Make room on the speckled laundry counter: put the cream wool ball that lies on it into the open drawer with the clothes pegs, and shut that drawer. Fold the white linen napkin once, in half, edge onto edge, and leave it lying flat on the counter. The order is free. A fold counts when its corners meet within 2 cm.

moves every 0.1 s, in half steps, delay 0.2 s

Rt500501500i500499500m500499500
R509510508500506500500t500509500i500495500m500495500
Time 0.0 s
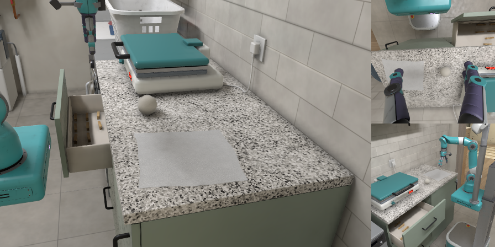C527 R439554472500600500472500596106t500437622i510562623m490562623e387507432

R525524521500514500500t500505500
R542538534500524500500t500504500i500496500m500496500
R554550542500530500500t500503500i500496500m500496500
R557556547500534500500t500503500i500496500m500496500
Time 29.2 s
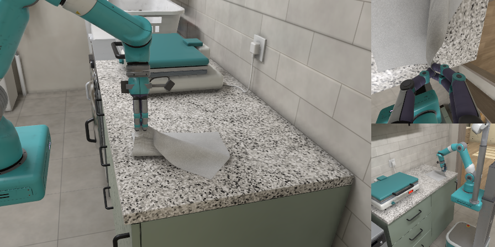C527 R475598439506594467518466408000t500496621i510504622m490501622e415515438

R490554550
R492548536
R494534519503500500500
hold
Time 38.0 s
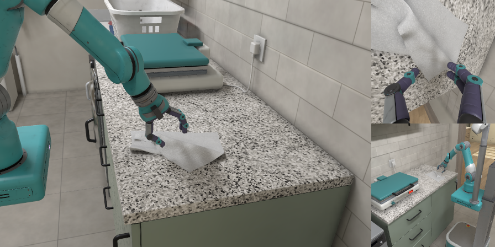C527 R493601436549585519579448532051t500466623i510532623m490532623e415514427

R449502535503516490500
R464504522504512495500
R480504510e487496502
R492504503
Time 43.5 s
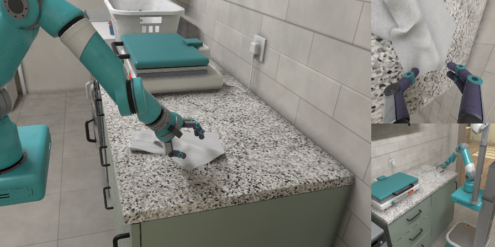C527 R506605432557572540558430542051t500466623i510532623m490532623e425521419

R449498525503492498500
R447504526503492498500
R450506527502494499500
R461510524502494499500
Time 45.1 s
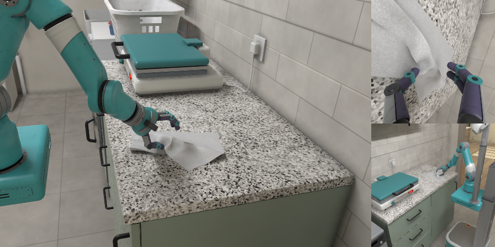C527 R492608445558567547552426542051t500466623i510532623m490532623e420517423

R514498495
R512498493
R511500492
hold
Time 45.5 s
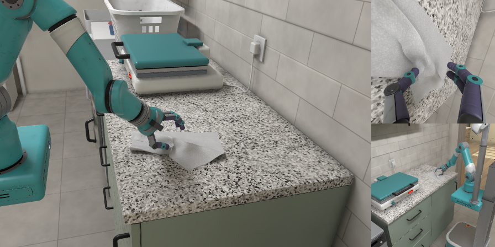C527 R495607445558567546552426542051t500466623i510532623m490532623e421518423

hold
hold
hold
hold
R494494495
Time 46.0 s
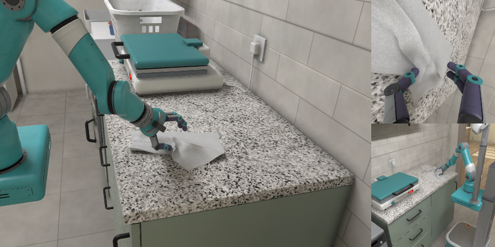C527 R497607444558567546552426542051t500466623i510532623m490532623e422519423

R486488491
R483488483
R482494479
R482500476
R483502473
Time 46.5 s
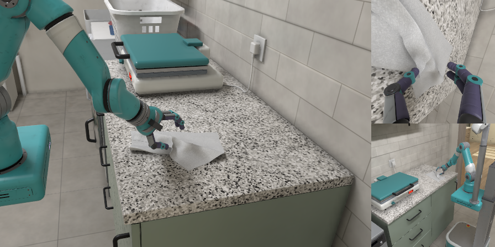C527 R494606442558567546552426542051t500466623i510532623m490532623e420517422

R484504472
R487504475
R491502484
hold
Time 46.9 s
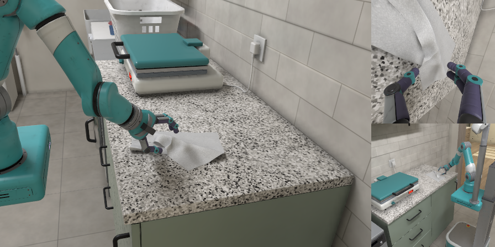C527 R491606436558567547552426542051t500466623i510532623m490532623e418516419

hold
hold
R519494496494502509500
R540488490487506517500
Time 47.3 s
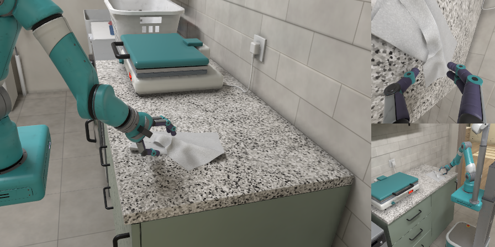C527 R489606434558567546552426542051t500466623i510532623m490532623e417516418

R554488485485508521500
R557490486484510522500
R557498486484510522500
R552508486484508519500
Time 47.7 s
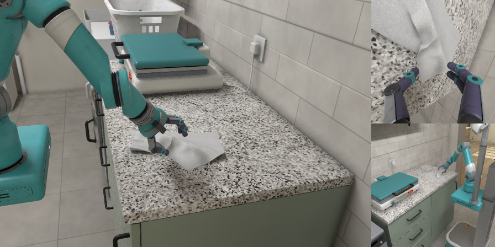C527 R498604432551577539562436546051t500466623i510532623m490532623e419517420

R549516489484506519500
R543520491487504519500
R531522492491504514500
R518518494495504506500
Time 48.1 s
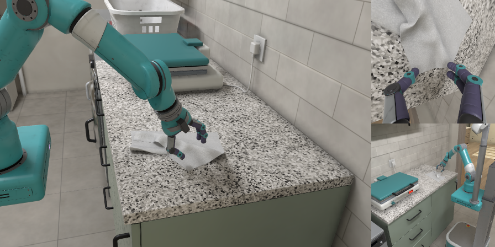C527 R509606429540588527573452549051t500466623i510532623m490532623e428523421

R506514498497502502500
R498514501
R495510506
R492502509
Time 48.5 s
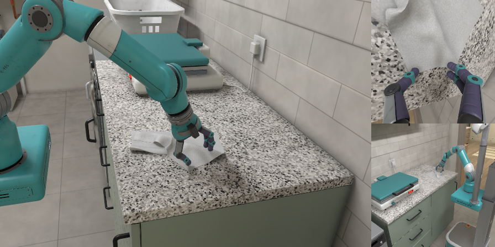C527 R512610428535591523576458549051t500466623i510532623m490532623e434528422

R489494508502500499500t500501500
R489486506
R488476504502500496500
R485470503504498492500
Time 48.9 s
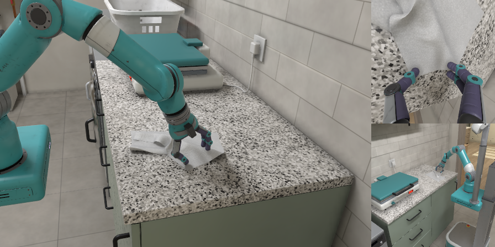C527 R510610430536590523576457549050t500467623i510532623m490532623e433527423

R474476505509496488500
R458482506513494483500
R446486508515492479500
R442490508518490477500
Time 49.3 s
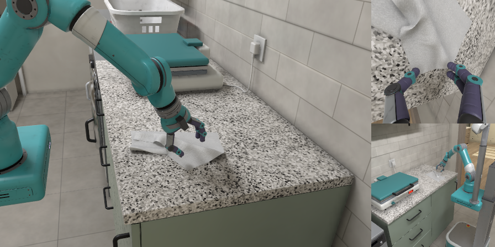C527 R506605431542587528572450548050t500468623i510532623m490532623e427522422

R447500512518490477500
R455508513518492477500
R464514512516494478500
R472514509514496482500
